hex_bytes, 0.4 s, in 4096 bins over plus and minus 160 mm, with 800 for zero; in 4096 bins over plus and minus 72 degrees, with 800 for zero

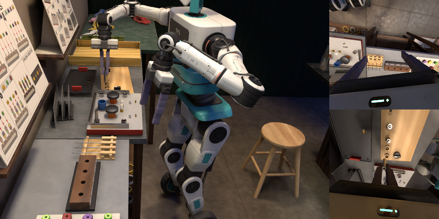R -258 686 1503, 2 97 -25, 100 0 9, 13. L -15 593 992, -20 98 -8, 37 0 -93, 128. Base. Camera 806, 3 51 86, 100 -7 0

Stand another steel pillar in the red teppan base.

3D0784888800800800FFF800800800800800800000800800800
